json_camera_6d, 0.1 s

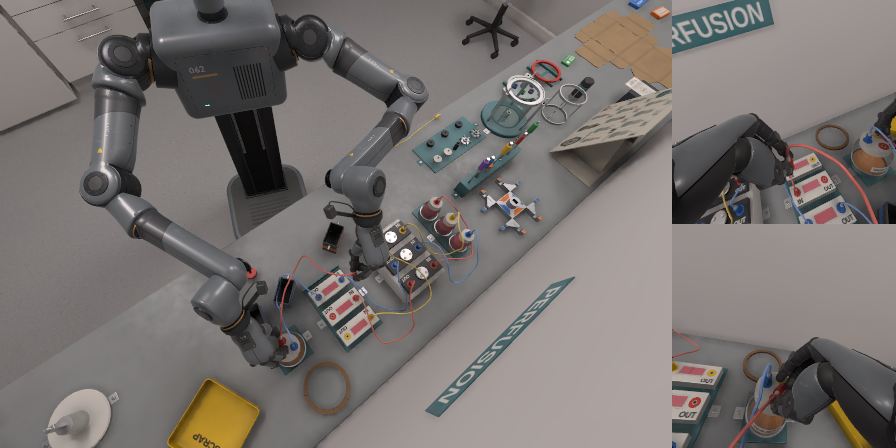R -140 291 783, 30 27 92, 33 87 -36, 21, tips 16 28 124, 25 65 125, 6 65 125, -13 41 66. L 47 111 770, -34 57 75, -61 -74 28, 0, tips 17 -43 123, 25 -62 127, 6 -33 114, -14 -43 56. Base. Camera 1780, 6 -40 -92
{"right": {"position": [-0.140, 0.291, 0.783], "rotation": [0.897, -0.408, -0.172, 0.327, 0.872, -0.364], "gripper": 0.021, "thumb": [0.016, 0.028, 0.124], "index": [0.025, 0.065, 0.125], "middle": [0.006, 0.065, 0.125], "ring": [-0.013, 0.041, 0.066]}, "left": {"position": [0.047, 0.111, 0.770], "rotation": [-0.714, 0.359, -0.601, -0.610, -0.740, 0.282], "gripper": 0.000, "thumb": [0.017, -0.043, 0.123], "index": [0.025, -0.062, 0.127], "middle": [0.006, -0.033, 0.114], "ring": [-0.014, -0.043, 0.056]}, "base": [0.000, 0.000, 0.000]}

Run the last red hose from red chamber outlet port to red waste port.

{"right": {"position": [-0.140, 0.290, 0.783], "rotation": [0.897, -0.408, -0.172, 0.327, 0.872, -0.365], "gripper": 0.021, "thumb": [0.016, 0.028, 0.123], "index": [0.025, 0.066, 0.125], "middle": [0.006, 0.065, 0.125], "ring": [-0.013, 0.041, 0.067]}, "left": {"position": [0.047, 0.110, 0.770], "rotation": [-0.714, 0.359, -0.602, -0.610, -0.740, 0.283], "gripper": 0.000, "thumb": [0.026, -0.082, 0.099], "index": [0.022, -0.019, 0.102], "middle": [0.006, -0.029, 0.110], "ring": [-0.013, -0.043, 0.056]}, "base": [0.000, 0.000, 0.000]}
